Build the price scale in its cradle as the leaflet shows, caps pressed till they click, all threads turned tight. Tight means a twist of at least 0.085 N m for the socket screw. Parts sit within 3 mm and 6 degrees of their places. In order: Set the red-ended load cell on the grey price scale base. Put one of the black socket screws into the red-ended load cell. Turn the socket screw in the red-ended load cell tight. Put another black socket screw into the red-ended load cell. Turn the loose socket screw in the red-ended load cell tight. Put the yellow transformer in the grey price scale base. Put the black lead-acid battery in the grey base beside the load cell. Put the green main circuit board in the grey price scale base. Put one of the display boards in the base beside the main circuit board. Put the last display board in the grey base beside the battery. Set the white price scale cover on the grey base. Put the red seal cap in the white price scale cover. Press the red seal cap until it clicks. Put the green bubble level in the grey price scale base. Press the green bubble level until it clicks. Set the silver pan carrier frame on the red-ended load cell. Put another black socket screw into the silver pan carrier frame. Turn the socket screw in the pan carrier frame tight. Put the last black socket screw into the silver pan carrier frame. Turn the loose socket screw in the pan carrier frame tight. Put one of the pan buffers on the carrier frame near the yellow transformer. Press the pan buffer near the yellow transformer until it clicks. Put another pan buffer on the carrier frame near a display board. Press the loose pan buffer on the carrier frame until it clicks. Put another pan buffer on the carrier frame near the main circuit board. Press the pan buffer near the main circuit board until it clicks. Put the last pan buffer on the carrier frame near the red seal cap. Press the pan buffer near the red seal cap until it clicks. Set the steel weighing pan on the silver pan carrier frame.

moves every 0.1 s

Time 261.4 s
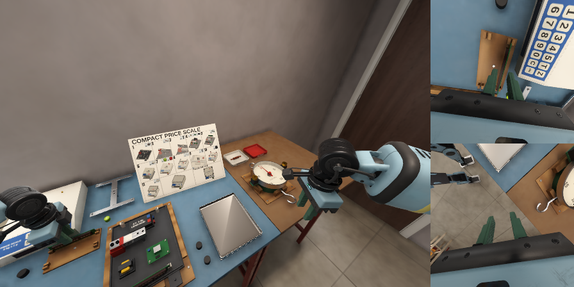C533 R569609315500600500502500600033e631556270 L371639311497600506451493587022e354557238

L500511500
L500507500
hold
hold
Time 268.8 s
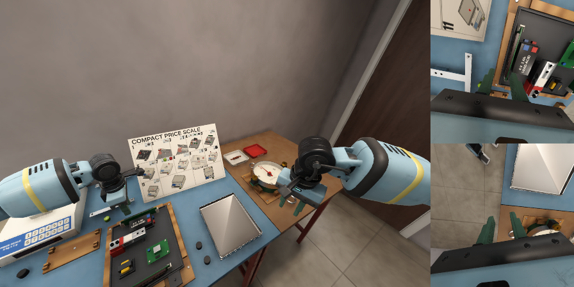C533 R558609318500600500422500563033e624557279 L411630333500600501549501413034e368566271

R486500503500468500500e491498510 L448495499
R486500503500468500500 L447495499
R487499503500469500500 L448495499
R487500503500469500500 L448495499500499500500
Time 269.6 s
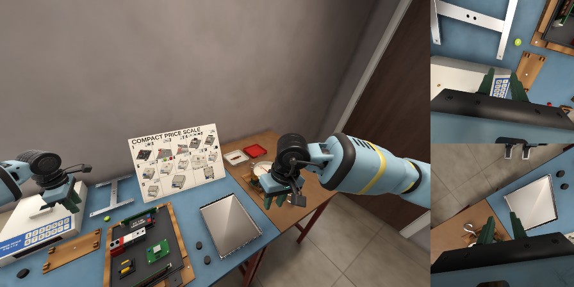C533 R546609321500600499404500472033e615557287 L365625332500600500550500413034e359561256

R487500503500468500500 L448495499
R487500503501468500500e490497508 L447495499
R487500503501468501500e490496508 L447495499500499500500e501496504
R486500503500469500500e489498508 L450496499
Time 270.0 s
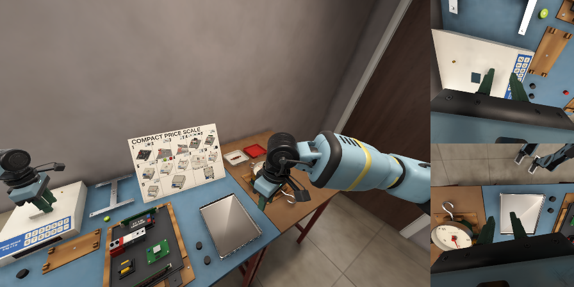C533 R540609322500600500428500431033e610556291 L342623331501600500551500414034e359559256

R486500503500468500500e488499508 L456499499
R486500503500468500500 L467504500500500501500
R487501503500468500500 L480511500
R487500504500469500500 L491514500
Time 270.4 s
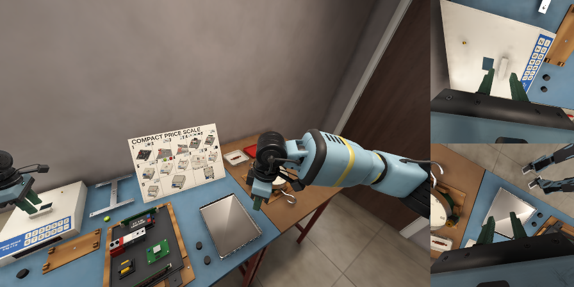C533 R534609323500600500468500405033e605556294 L330626330500600500551500414034e361561260

R487500504500469500500 L497509500
R486500503500468500500
R486500503500468500500
R486500503500468500500
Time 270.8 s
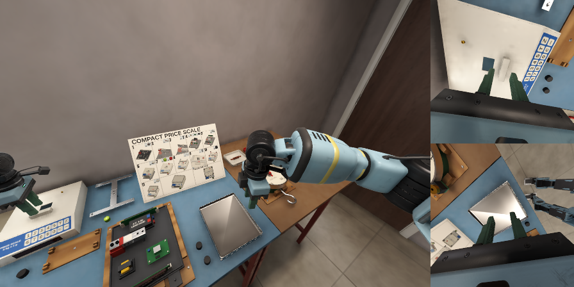C533 R529609324501600500509500400033e599556297 L329627330500600500551500414034e361561261

R486500503500468501500 L500501500
R487500503500468501500
R487500503500469500500
R486500503501468500500
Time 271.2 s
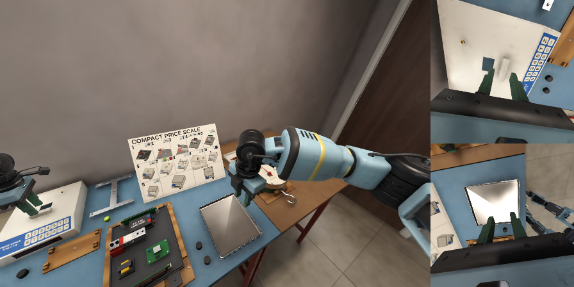C533 R522609326500600500559499419033e594556299 L329627330500600500551500414034e361561261

R486500503501468500500e487496505
R486500503500468500500e487495505
R487500504500468500500
R487500503500468500500
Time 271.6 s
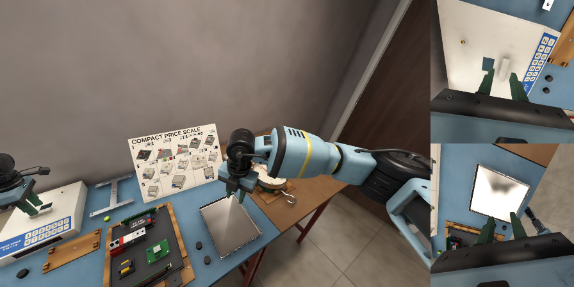C533 R516609327500600500590500456033e589554302 L329628330500600500551500414034e361562261

R486500503500468500500
R486500503500468500500
R486500503500469500500
R486500503500469500500
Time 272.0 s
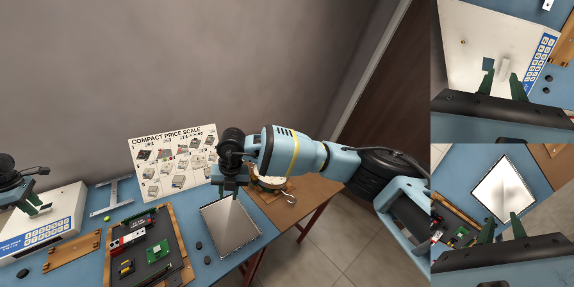C533 R510609329500600500600500502033e583554303 L329628330500600500551500414034e361562261

R486500503500468500500
R488501503501470500500
R490506503501475500500
R492511502500482500500
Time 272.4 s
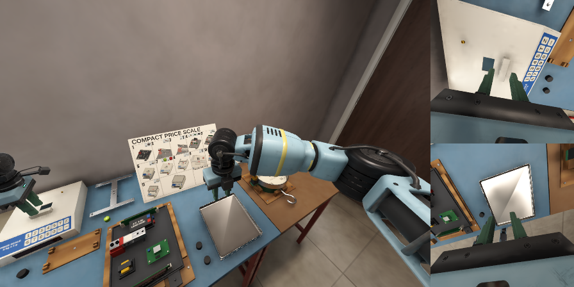C533 R505611330501600500591499542033e577555304 L329627330500600500551500414034e361561261

R495516501500489500500
R498517501500495500500
R500511500
hold
